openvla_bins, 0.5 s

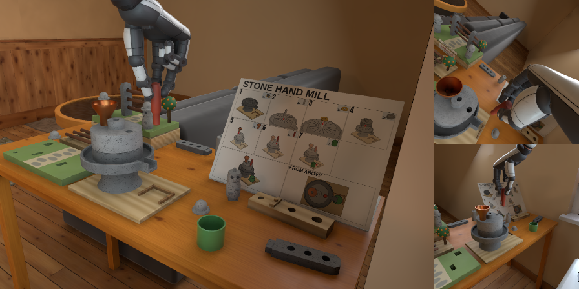R -138 -122 717, 0 93 37, 47 -32 82, 14, tips 22 47 177, 34 81 178, 9 83 178, -15 61 79, -31 59 72. Camera 414, 5 -93 -35

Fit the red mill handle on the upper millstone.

79 128 141 129 98 115 0 128 128 128 128 128 128 128 128 128 128 128 128 128 128 128
